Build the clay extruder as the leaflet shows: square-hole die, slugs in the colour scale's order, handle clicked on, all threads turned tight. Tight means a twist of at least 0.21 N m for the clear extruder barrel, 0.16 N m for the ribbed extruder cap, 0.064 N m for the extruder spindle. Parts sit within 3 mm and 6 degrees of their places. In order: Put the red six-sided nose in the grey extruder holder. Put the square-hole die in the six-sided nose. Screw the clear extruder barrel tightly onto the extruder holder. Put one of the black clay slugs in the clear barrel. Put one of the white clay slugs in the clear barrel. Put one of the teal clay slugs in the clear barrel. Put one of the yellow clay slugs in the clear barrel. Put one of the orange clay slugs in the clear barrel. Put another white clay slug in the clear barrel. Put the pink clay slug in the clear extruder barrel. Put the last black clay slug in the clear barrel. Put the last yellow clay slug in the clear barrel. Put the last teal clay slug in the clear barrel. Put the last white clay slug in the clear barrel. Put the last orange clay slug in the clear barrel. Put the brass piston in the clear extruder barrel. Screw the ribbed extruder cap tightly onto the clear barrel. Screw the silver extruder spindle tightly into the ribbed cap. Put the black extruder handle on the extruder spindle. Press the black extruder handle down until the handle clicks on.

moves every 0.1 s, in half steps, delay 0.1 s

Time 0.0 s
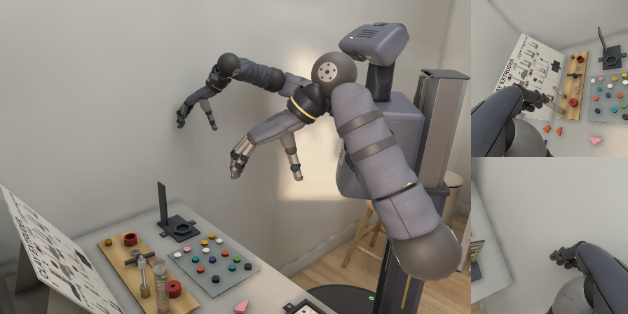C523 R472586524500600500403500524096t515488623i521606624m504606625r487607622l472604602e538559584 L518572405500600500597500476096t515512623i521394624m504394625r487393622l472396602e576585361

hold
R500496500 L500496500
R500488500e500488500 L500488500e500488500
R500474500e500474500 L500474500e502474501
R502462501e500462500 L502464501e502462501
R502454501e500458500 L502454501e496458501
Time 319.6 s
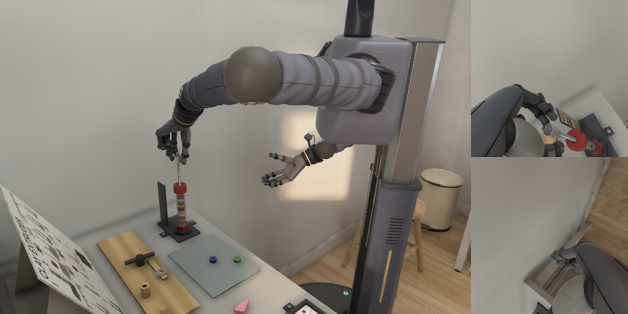C523 R534636553403489478483595527096t515488623i521606624m504606625r487607622l472604602e652582574 L462596481501600500574499433029t515475625i523432625m506431626r490460566l479461560e509525393

L498498504500410500500
L497498501499402502500e461500563
L497500501499398502500
L498500499500396500500e458500586
L500500500499402497500
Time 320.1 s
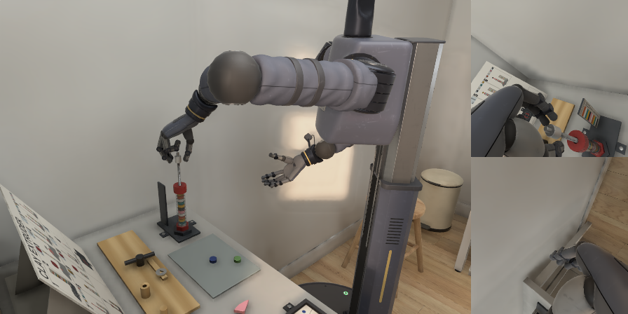C523 R534636553403489478483595527096t515488623i521606624m504606625r487607622l472604602e652582574 L462596481500600501600500510029t515475625i523432625m506431626r490460566l479461560e501527405

L500500500498436499500
L500502500498474499500
hold
hold
hold
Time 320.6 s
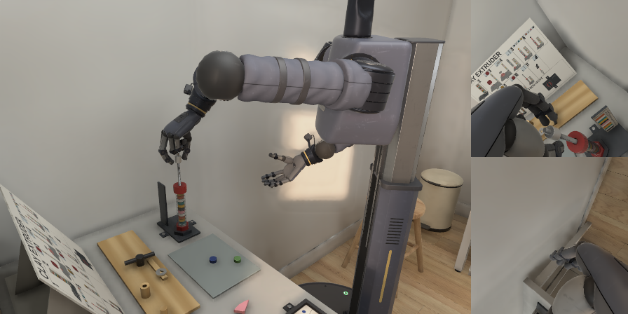C523 R534636553403489478483595527096t515488623i521606624m504606625r487607622l472604602e652582574 L461596481500600501584500555029t515475625i523432625m506431626r490460566l479461560e496528417

hold
Lt500494500i500504501m500506500
hold
Lt500494500i500505500m500506500
Lt500494500i500507500m500506500
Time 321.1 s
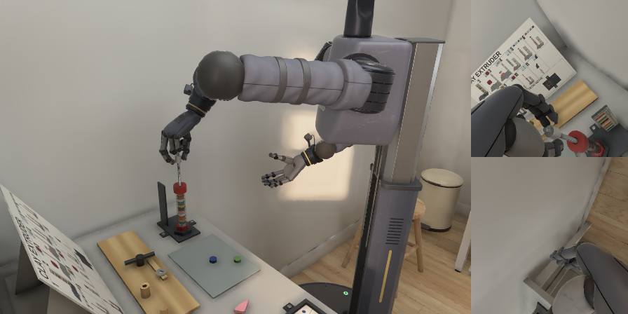C523 R534636553403489478483595527096t515488623i521606624m504606625r487607622l472604602e652582574 L461596481500600500584500555021t515471625i523434626m506435626r490460566l479461560e496528417

Lt500494500i500507500m500506500
Lt500494500i500506500m500506500
Lt500499499i500507499m500501499
Lt500493498i500503499m500503498
Lt501487496i499505498m500505497r500500498l500500498
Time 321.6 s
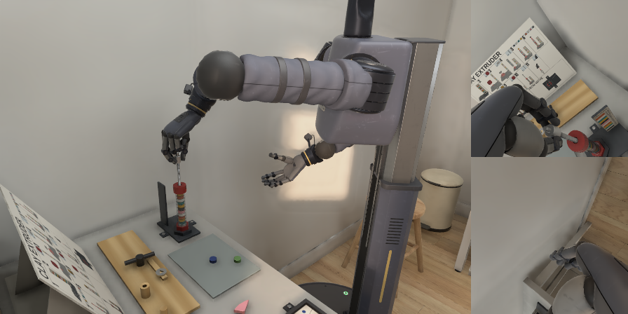C523 R534636553403489478483595527096t515488623i521606624m504606625r487607622l472604602e652582574 L461596481500600500584500555012t515468626i524442626m506440626r490460566l479461560e496528417

Lt502483494i499505497m499507497r500500497
L500500500500520500500t501486496i499505498m499506498l501500497
L500500500500558500500t501488496r500500497e518492453
L502500501500590500500r500500497l501499498
L503500499500602500500t500487496i498507498m500507497l501500498e540494417
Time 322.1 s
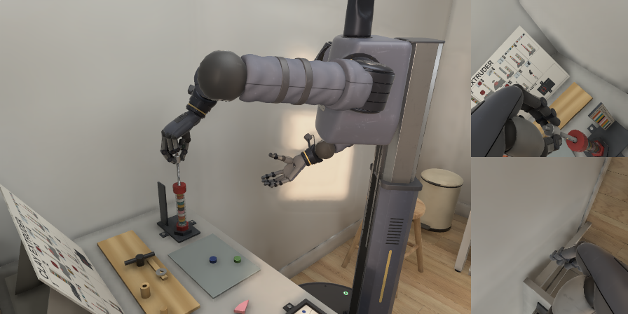C523 R534636554403489478483595527096t515488623i521606624m504606625r487607622l472604602e652582574 L461596481501600500593500538010t516466625i524442626m506441626r490460563l479461557e497528413

L503500499502602501500t500486496r500500497l500500498
L502500501502600501500t500484495i498508497m500508496l500500498e543498430
L502500501502594501500m500508497r500500497l500500498e535488450
L500500500500582500500l500499498
L500500500501572498500r499499498l500499498
